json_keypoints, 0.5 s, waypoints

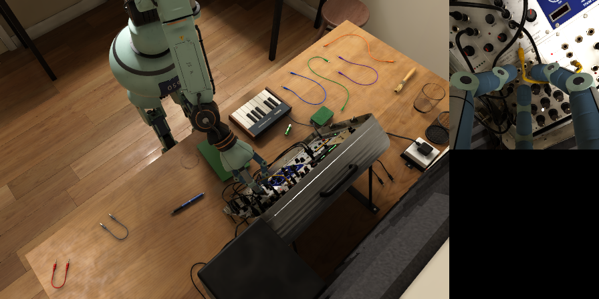R 644 -115 225, 71 11 -69, 58 45 68, 19, tips 0 -18 146, 15 9 147, -15 9 147. Base. Camera 891 -425 1099, -39 31 -87, 66 75 -3
{"arm": {"points": [558.7, -129.0, 307.8, 633.1, -124.2, 211.7, 655.8, -106.7, 238.0], "thumb": [0.0, -17.6, 146.4], "index": [14.9, 8.5, 146.8], "middle": [-15.3, 8.7, 146.9]}, "base": [0.0, 0.0, 0.000]}

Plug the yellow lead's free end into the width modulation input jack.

{"arm": {"points": [567.1, -124.7, 311.2, 631.3, -124.0, 207.9, 657.3, -107.1, 231.5], "thumb": [0.0, -17.8, 146.4], "index": [14.5, 8.2, 146.8], "middle": [-14.9, 8.6, 146.9]}}
